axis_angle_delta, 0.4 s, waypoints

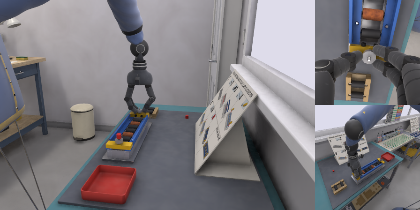R 676 121 92, 0 0 -100, -98 19 0, 18, tips 0 -21 177, 15 19 178, -15 21 178. Base. Camera 665 -941 442, 8 95 -30, 100 -8 1

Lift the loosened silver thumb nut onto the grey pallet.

position: -0.2 0.2 0.0; rotation: 0.00 0.00 1.00 45.9; gripper: 0.0; thumb: 0.0 1.1 -0.5; index: 0.0 -0.9 -0.3; middle: 0.0 -0.9 -0.3
base: 0.0 0.0 0.0
